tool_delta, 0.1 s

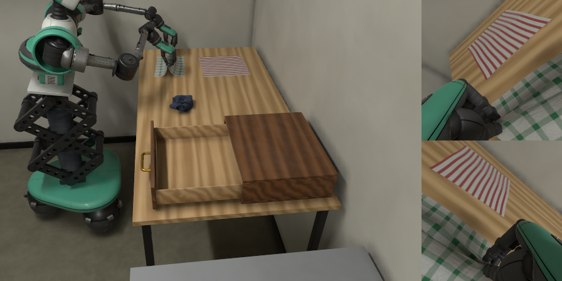R -204 900 1923, 1 100 0, 100 -1 6, 0, tips 12 38 124, 20 51 126, 4 52 126, -12 47 122, -28 49 109. L -212 901 2136, 0 100 1, -100 0 -4, 0, tips 15 -38 125, 20 -52 126, 4 -50 127, -12 -47 121, -27 -49 110. Base. Camera 967, 1 59 81, 100 -2 0

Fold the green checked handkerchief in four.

R496503455500500500500t506524490i500485494m501492496r500500500l500500500 L500498453500500500500t503472488i500514494m501510495r500499501l500499500 B500500500
